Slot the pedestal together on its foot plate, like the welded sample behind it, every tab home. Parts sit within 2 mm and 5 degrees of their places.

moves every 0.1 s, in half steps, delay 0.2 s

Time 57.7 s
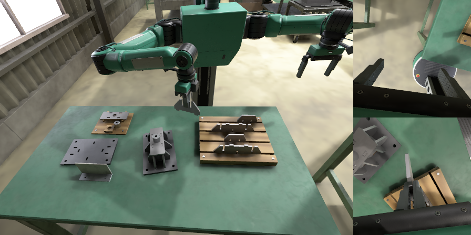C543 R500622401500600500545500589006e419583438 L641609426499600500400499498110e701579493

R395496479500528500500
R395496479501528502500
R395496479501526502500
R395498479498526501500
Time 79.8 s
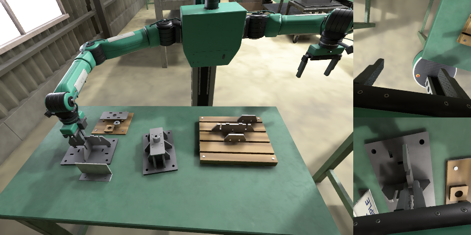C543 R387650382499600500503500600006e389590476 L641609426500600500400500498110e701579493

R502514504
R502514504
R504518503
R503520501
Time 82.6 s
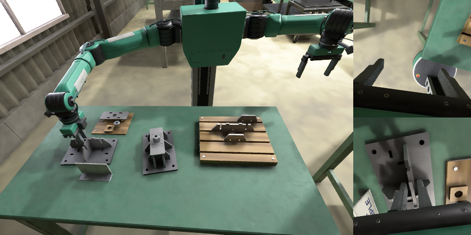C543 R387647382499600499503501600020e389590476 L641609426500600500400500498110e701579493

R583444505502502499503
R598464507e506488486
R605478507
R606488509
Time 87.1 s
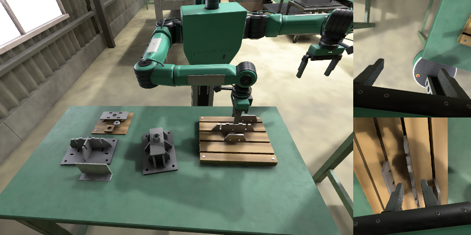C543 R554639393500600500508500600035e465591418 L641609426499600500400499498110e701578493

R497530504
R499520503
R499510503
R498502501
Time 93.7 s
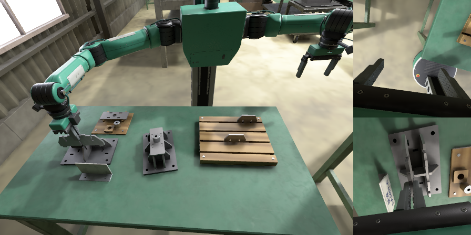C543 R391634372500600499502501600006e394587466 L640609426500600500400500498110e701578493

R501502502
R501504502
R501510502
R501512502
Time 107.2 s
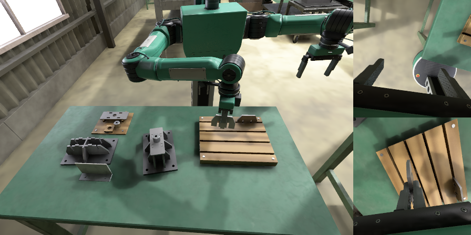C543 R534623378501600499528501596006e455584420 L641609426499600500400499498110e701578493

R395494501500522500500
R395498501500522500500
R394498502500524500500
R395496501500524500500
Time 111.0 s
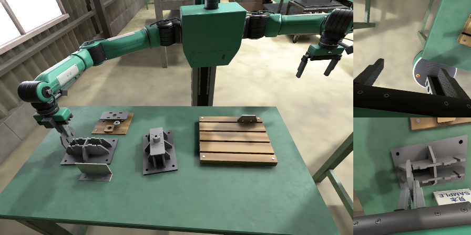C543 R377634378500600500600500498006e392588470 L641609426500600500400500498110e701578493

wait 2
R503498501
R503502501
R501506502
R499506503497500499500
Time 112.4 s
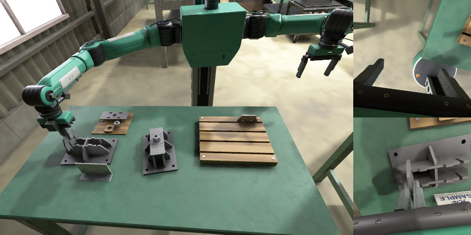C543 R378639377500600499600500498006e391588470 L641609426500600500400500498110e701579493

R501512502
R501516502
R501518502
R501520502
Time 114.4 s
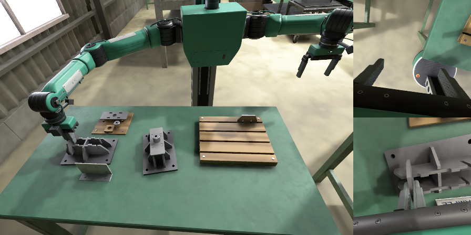C543 R378646377500600498600500497006e391591470 L641609426499600500400499498110e701578493

R502522504
R502518504
R502520504
R502520504
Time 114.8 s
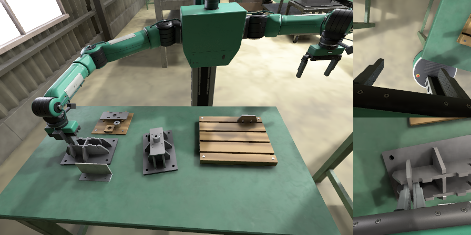C543 R378651377500600499600500497006e392592470 L641609426500600500400500498110e701579493

R502522504
R502522504
R502522504
hold
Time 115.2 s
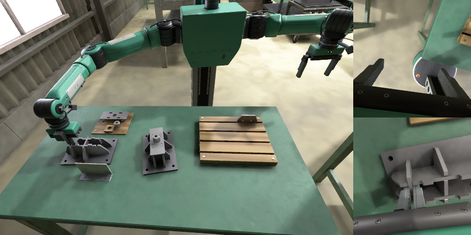C543 R378653377500600498600500497006e392593470 L641609426500600500400500498110e701578493

hold
R502516504502500499514
R502508504
R502502504
R502486504
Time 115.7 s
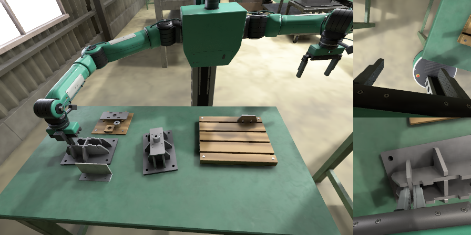C543 R378653377500600498600500497007e392593470 L641609426499600500400499498110e701578493

R502486504
hold
hold
hold
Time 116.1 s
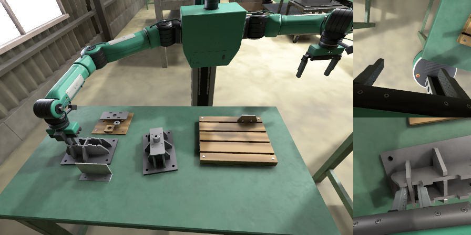C543 R378653378500600499600500497020e391593470 L641609426500600500400500498110e701578493

hold
hold
R500498504
hold
hold
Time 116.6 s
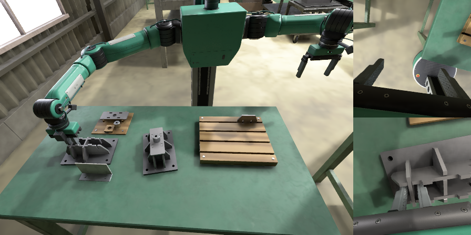C543 R378653377500600499600500497020e392593470 L641609426500600500400500498110e701578493

hold
R501472502
R503444501500498500500
R513422503500492500500
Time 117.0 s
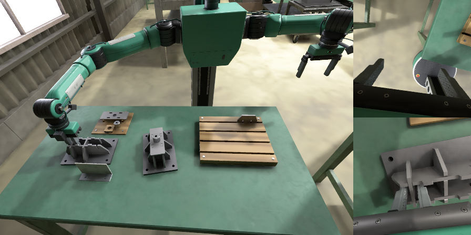C543 R378651378500600499600500497020e391592471 L641609426500600500400500498110e701578493

R530416507500488500500
R559428510500484500500
R583450514500480500503
R596470516500478500500
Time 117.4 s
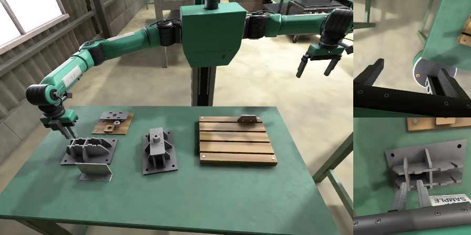C543 R382636378500600499600500504020e391589472 L641609426500600500400500498110e701578493

R602482516502478499500
R604492515502478499500
R605496516500478500500e504498491
R605498516499478498500e506494486
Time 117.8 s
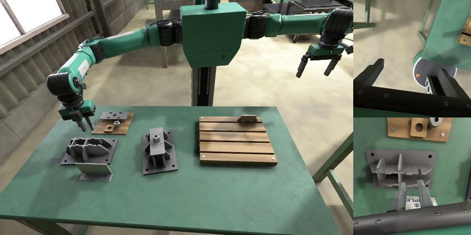C543 R404630381500600499598500521023e390587474 L641609426500600500400500498110e701578493

R605498516501478497500
R603500517502478499500
R603498517500478500503
R603498517500478500500
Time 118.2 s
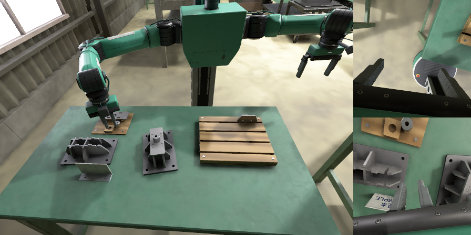C543 R426630385500600499593500537023e391587471 L641609426500600500400500498110e701579493

R603498517501480497500
R605500516501480497500
R604500515500478500503
R602498516500478500500
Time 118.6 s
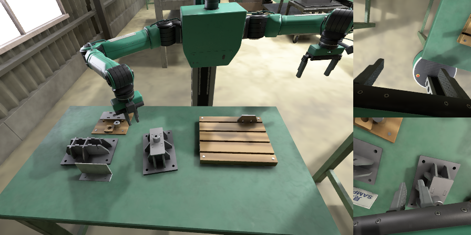C543 R449630388500600499586500551026e394588465 L641609426500600500400500498110e701578493

R603498517502478499500e539500449
R603498517502478499500e543494447
R602498516500478500500e545502448
R600498516499478498500e552508447
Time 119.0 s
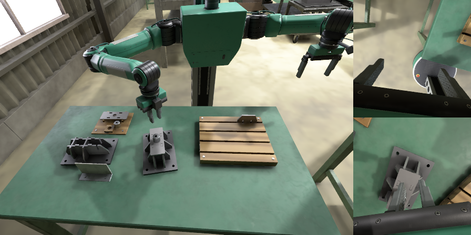C543 R472630391500600500576500565027e402589454 L641609426500600500400500498110e701578493

R600498516499480498503e556504447
R603500517500480500500e562504446
R603498517500478500500e569500445 Le497500495
R601500518500478500500
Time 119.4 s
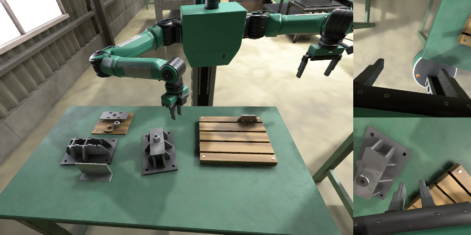C543 R495630395500600500564500577030e413589443 L641609426500600500400500498110e701578493

R600500516500478500500
R602496516499478498500
R600498516499478498500
R600498516500478500500
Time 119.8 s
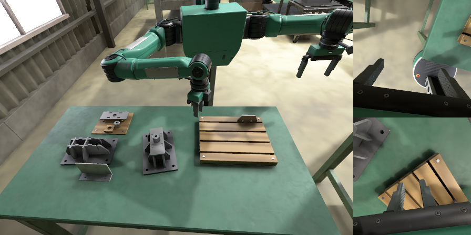C543 R518630398500600500550500587030e429589431 L641609426499600500400500498110e701578493

R600498516500478500503
R600500516499480498500
R600500516499480498500
R600500516500478500500
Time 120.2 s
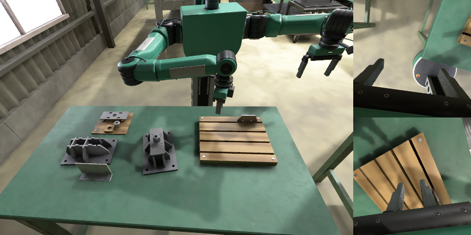C543 R541630401500600500535500594033e448589422 L641609426500600500400500498110e701578493

R598502517500478500500
R591504516499480498500
R581508513499482498500
R556518510499484498500
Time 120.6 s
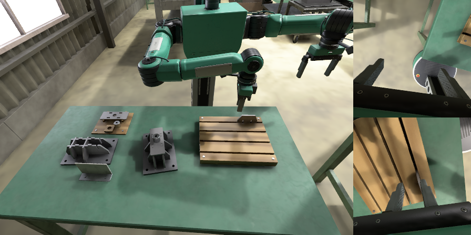C543 R563631404499600500519500598033e469588418 L641609426500600500400500498110e701578493

R533530508499488498500
R513532504
R502526504500498500500
R498514501
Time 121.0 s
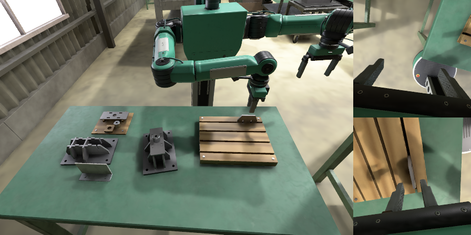C543 R574636406500600500509500600033e482590417 L641609426499600500400499498110e701578493

hold
hold
hold
hold
hold
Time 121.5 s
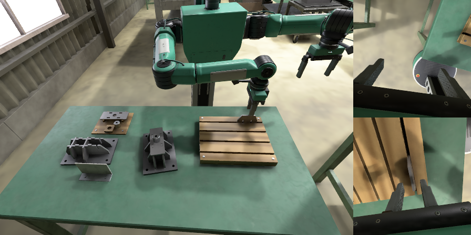C543 R575639406500600500509500600033e483592417 L641609426499600500400499498110e701578493

R495498503
hold
R496498502
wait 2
R496516502
R496532502499500498492
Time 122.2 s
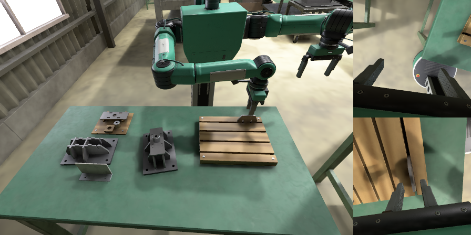C543 R574639406500600500509500600033e482592417 L641609426499600500400499498110e701578493

R496542502
R498542501502500499495
R499534503
R499526503
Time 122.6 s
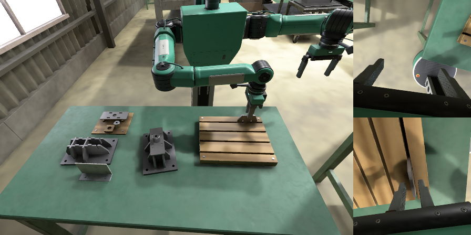C543 R574645406500600500509500600025e481595418 L641609426499600500400499498110e701578493

R499512503
R498502501
hold
R498498501497500499480
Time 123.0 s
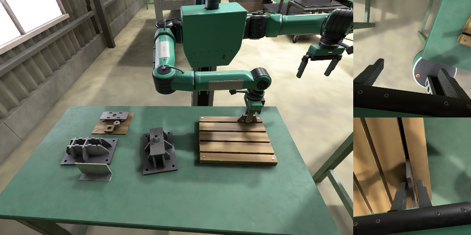C543 R574651406500600501509499600021e482598418 L641609426499600500400499498110e701578493

hold
R497498504500500500500
hold
hold
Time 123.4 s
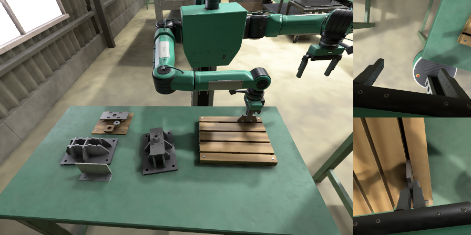C543 R574651406500600500509500600006e481598418 L641609426499600500400499498110e701578493

hold
R498476501
R498448501
R498420501
R492404502500504500500
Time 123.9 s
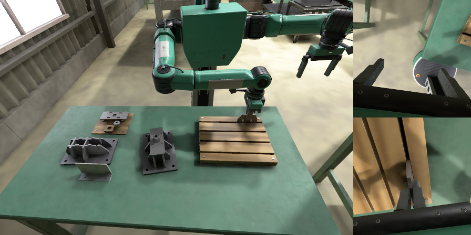C543 R574648406500600500509500600006e481597418 L641609426499600500400499498110e701578493

R470404497500514500500
R442418491500522500500
R417440486500524500500
R402462484500524500500
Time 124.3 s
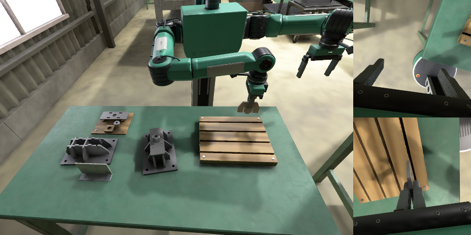C543 R570629405500600500516500599006e479588417 L641609426499600500400499498110e701578493

R396478485500526500500
R394486486500526500500
R393494485500524500500
R393498483501524502500
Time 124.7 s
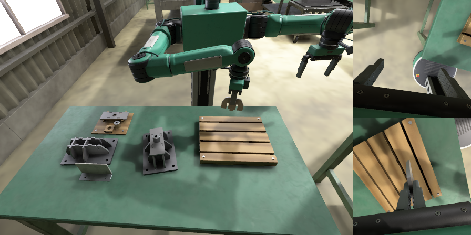C543 R549622402501600500534500594006e461584419 L641609426499600500400499498110e701578493

R393498483501526502500
R393496484500526500500
R393496484500526500500
R393496484500524500500
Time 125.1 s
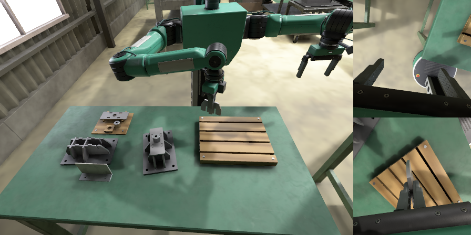C543 R525622397500600500552500586006e441585425 L641609426499600500400499498110e701578493

R393498484500524500500
R393498484500526500500
R395498484501526502500
R395498484501524502500
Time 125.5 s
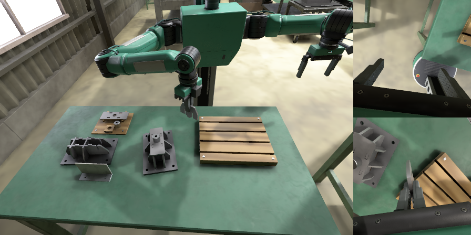C543 R502622393501600500567500574006e423585435 L641609426499600500400499498110e701578493

R395498484498524501500
R393496484498526501500
R393496484500526500500
R395496484500524500500e462496544
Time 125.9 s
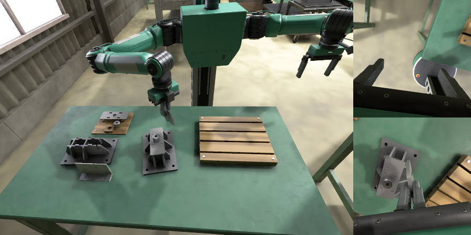C543 R479622389500600500580500560006e409586446 L641609426499600500400499498110e701578493

R395498484500524500500e465492542
R393498484498526501500
R393498484499526503500
R395496484501524502500
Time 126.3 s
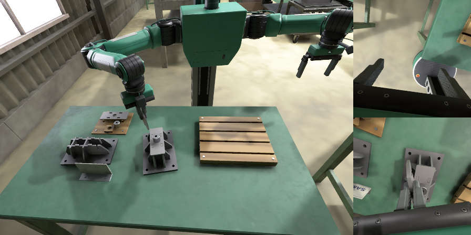C543 R455622385501600500590499543006e400585457 L641609426500600500400500498110e701578493

R397498483500524500500
R395498484498526501500
R396500485498526501500
R398504484500524500500
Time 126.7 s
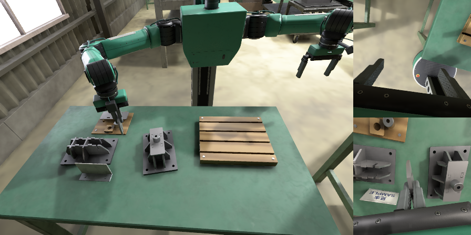C543 R432622381501600500597499525006e395585464 L641609426500600500400500498110e701578493

R405512485501524502500
R418518488499522503500
R450532494498516501500
R482542500498512501500
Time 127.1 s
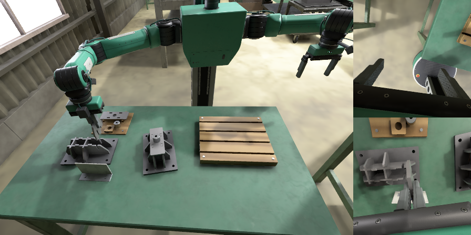C543 R410624378500600500600500506006e393586468 L641609426500600500400500498110e701578493

R498538501501508502500
R501526502500504500500
hold
R502500504
